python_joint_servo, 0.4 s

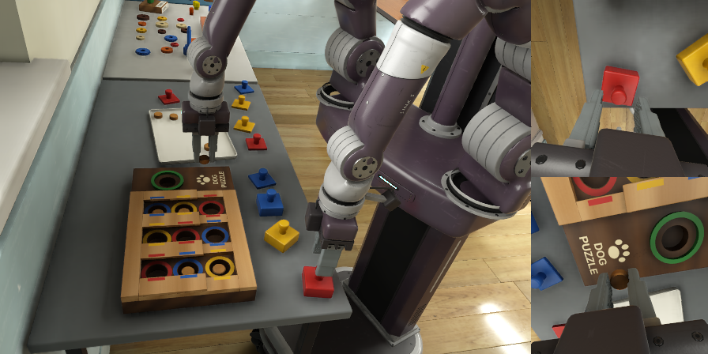R joints 8 18 29 108 -1 25 -79, 392 -237 89, -1 0 -100, 95 -32 0, 23. L joints -16 11 34 121 0 15 -14, 318 115 78, 0 0 -100, -50 -87 0, 40. Torso joints 638. Base. Camera 701 445 603, -46 -65 -60, -86 50 12
right.servo_j([0.139, 0.315, 0.511, 1.881, -0.012, 0.438, -1.377])
right.gripper.move(0.023)
left.servo_j([-0.278, 0.187, 0.596, 2.104, -0.006, 0.255, -0.239])
left.gripper.move(0.040)
torso.move(0.638)
base.move(0.000, 0.000, 0.000)

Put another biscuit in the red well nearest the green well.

right.servo_j([-0.123, 0.389, 0.487, 1.787, 0.009, 0.475, -1.133])
right.gripper.move(0.019)
left.servo_j([-0.277, 0.187, 0.597, 2.105, -0.002, 0.255, -0.242])
